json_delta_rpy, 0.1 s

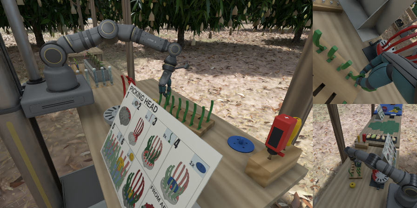R 505 -237 128, 20 6 -98, -94 -28 -21, 2, tips 13 29 105, 14 49 106, 5 37 62. Base. Camera 72 -899 479, 44 77 -46, 87 -49 0

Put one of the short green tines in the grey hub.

{"arm": {"grip": 0.00, "thumb": {"thumb_x": 0.8, "thumb_y": 2.1, "thumb_z": 0.0}, "index": {"index_x": 1.0, "index_y": -2.3, "index_z": 0.1}}}
